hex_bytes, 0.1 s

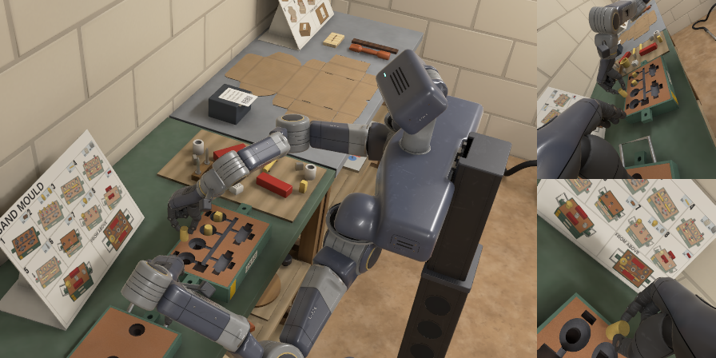R -137 1139 1241, 0 100 0, -97 0 26, 8, tips 15 30 124, 15 62 125, 7 45 62, -10 43 56, -22 42 51. L -127 1046 934, 2 98 17, -7 17 -98, 96, tips 15 12 123, 21 -106 124, 4 -106 125, -13 -107 122, -28 -104 102. Base. Camera 2109, 4 61 79, 100 -7 0

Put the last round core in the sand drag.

8997B3841800800800FFF800800800800800800800800800800800800800800800800800800800800800000800800800800800800800800800800800800800800800800800800
